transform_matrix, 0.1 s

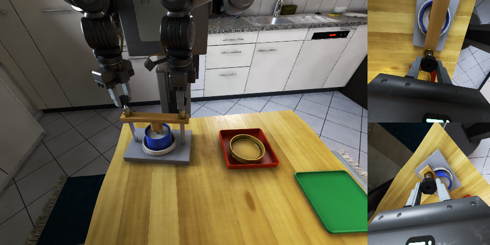R 403 -126 1014, 0 0 -100, -86 51 0, 36. L 417 73 1012, 0 0 -100, -100 7 0, 37. Base. Camera 871 103 1324, -75 -4 -66, -3 100 -3
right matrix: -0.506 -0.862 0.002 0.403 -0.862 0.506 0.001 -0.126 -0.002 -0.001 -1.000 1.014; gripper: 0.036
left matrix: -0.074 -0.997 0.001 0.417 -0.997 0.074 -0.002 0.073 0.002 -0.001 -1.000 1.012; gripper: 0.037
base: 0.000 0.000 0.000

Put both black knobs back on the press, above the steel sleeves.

right matrix: -0.506 -0.862 0.002 0.403 -0.862 0.506 0.001 -0.126 -0.002 -0.001 -1.000 1.011; gripper: 0.030
left matrix: -0.074 -0.997 0.000 0.416 -0.997 0.074 -0.003 0.073 0.003 0.000 -1.000 1.009; gripper: 0.030
